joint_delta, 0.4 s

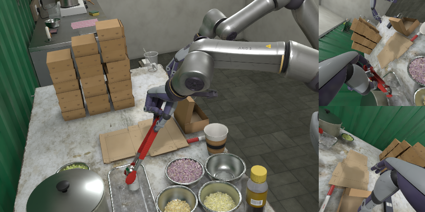R joints -13 28 92 -47 34 40, 627 -212 250, 0 0 -100, 100 0 0, 106, tips 16 -12 136, 28 115 137, 5 116 138, -18 116 134. L joints -11 45 47 4 51 -67, 716 168 287, 39 13 -91, -45 89 -7, 0, tips 15 -35 136, 24 -66 137, 5 -32 79, -11 -28 71. Camera 604 888 777, 11 -85 -51, -99 -8 -9

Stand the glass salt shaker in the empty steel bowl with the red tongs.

L468381678505452494500t506474490i498524489m500500500r500500500
